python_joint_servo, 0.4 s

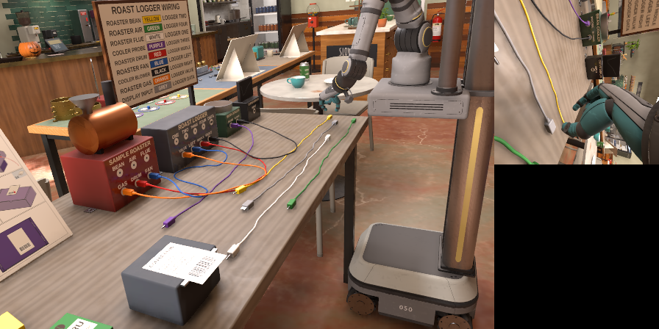R joints -65 27 -8 135 113 -50 -73, 315 133 74, -2 -57 -82, 100 -3 0, 17, tips 13 19 104, 13 60 106, 5 37 62. Torso joints 583. Base. Camera -43 1530 448, 43 -82 -37, -90 -43 -8
arm.servo_j([-1.136, 0.480, -0.147, 2.353, 1.973, -0.872, -1.276])
arm.gripper.move(0.017)
arm.move_thumb(0.013, 0.019, 0.104)
arm.move_index(0.013, 0.060, 0.106)
arm.move_middle(0.005, 0.037, 0.062)
torso.move(0.583)
base.move(0.000, 0.000, 0.000)

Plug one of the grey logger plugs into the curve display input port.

arm.servo_j([-1.125, 0.646, -0.190, 2.377, 1.840, -0.772, -1.063])
